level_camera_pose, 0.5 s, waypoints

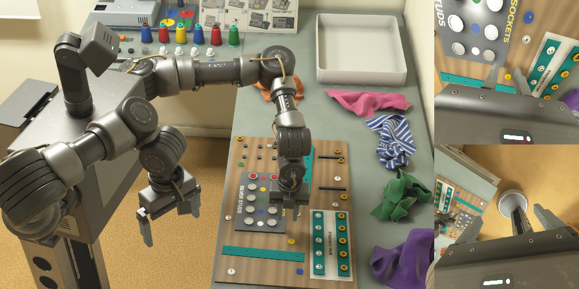R -122 996 879, 0 100 0, -77 0 -64, 110. L 165 1384 1249, 0 100 0, 99 0 -11, 32. Base. Camera 1452, -2 66 75, 100 3 0
R470749470500600500423500436110 L541846562500600500599500489032 B500500500

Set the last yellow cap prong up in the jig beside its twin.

R469749470500600500423500436110 L543850550500600500599500489032
